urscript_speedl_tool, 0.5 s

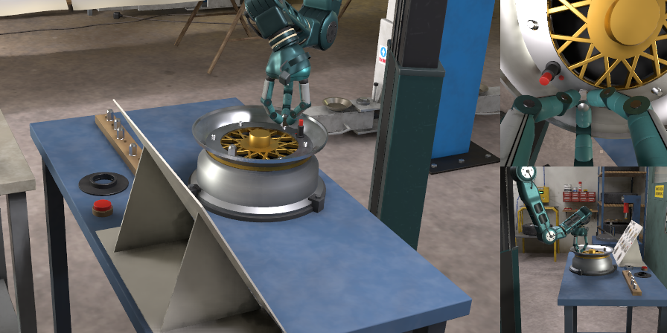R 105 680 1647, 0 100 0, -80 0 61, 9, tips 0 -13 151, 11 6 151, -10 6 152. Base. Camera 813, 2 44 90, 100 -4 0

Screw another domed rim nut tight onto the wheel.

speedl(in_tool([0.001, 0.000, 0.008, 0.00, 0.00, 0.00]), a=5)
rq_move(203)
set_thumb([0.000, 0.016, -0.016])
set_index([-0.018, -0.010, -0.026])
set_middle([0.018, -0.008, -0.026])
set_base([0.000, 0.000, 0.000])
